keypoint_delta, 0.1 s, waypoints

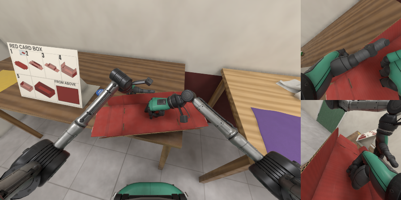R -1 493 322, -31 95 3, -95 -31 10, 0, tips 20 42 81, 19 41 122, 6 43 75, -10 40 66, -23 39 60. L -95 460 400, 1 99 -15, 6 -15 -99, 49, tips 123 -19 41, 23 -82 105, 5 -85 111, -13 -81 106, -37 -118 91. Base. Head 0 42. Camera 1307, 0 75 66, 100 0 0

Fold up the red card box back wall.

R500514499504501500504502500t500502499i499496498m500500501r500500500l500500501 L500501499498505530502496470t489470514i500503499m500500500r500503499l499500500 B500500500 E499500
